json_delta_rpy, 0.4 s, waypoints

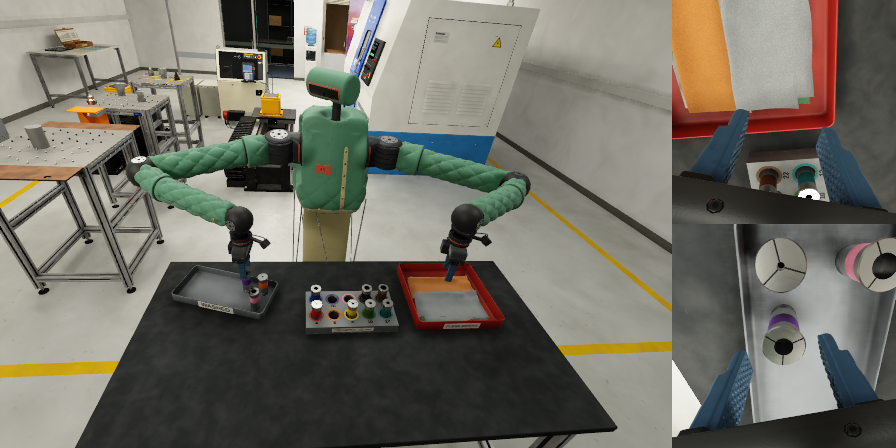R 593 -318 960, 0 0 -100, 100 -3 0, 54. L 687 367 1057, 0 0 -100, 97 -26 0, 56. Base. Camera 1454 -88 1747, -83 8 -56, 4 100 7

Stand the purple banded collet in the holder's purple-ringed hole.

{"right": {"position": {"x": -0.3, "y": -0.2, "z": -38.9}, "rotation": {"roll": -0.1, "pitch": 0.0, "yaw": 0.0}}, "left": {"position": {"x": 0.0, "y": 0.0, "z": 0.1}}}
